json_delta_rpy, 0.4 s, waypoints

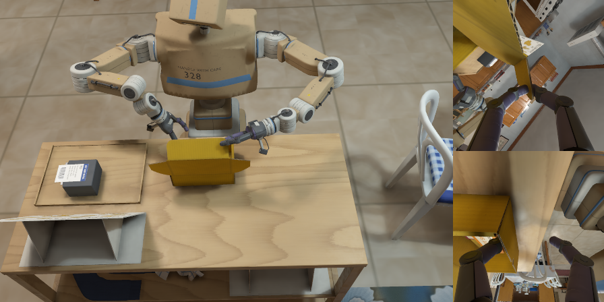R 367 -92 903, 0 50 -86, -100 -1 0, 72, tips 0 -44 146, 0 44 146. L 550 70 1103, 38 -92 0, 67 28 69, 0, tips 0 8 145, 0 -6 145. Base. Camera 1354 118 2163, -59 -3 -81, 1 100 -4

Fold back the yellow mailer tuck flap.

{"right": {"position": {"x": 0.1, "y": 0.0, "z": 0.0}, "grip": 0.56, "thumb": {"thumb_x": 0.0, "thumb_y": 0.5, "thumb_z": 0.0}, "index": {"index_x": 0.0, "index_y": -0.3, "index_z": 0.0}}, "left": {"position": {"x": -17.2, "y": 0.1, "z": -31.2}, "rotation": {"roll": 8.8, "pitch": -32.2, "yaw": -1.3}, "thumb": {"thumb_x": 0.0, "thumb_y": -25.8, "thumb_z": -16.4}, "index": {"index_x": 0.0, "index_y": 34.6, "index_z": -24.7}}}
